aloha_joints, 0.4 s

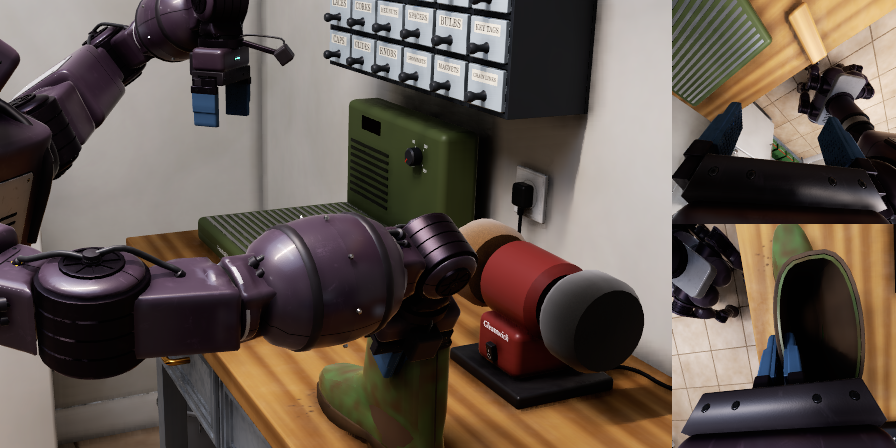R joints 100 24 -66 55 -68 89 -85, 704 83 142, -36 35 -87, 69 72 0, 5. L joints -55 82 102 133 120 -108 31, 302 455 332, 0 0 -100, 0 -100 0, 94. Torso joints 180. Camera 1011 -911 614, -34 90 -29, 93 36 1
[-0.967, 1.424, 1.772, 2.328, 2.095, -1.886, 0.541, 1.00, 1.739, 0.411, -1.160, 0.959, -1.191, 1.557, -1.479, 0.06, 0.180]

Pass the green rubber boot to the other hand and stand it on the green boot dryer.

[-0.963, 1.425, 1.767, 2.328, 2.092, -1.877, 0.533, 1.00, 1.743, 0.411, -1.159, 0.957, -1.188, 1.563, -1.479, 0.00, 0.180]
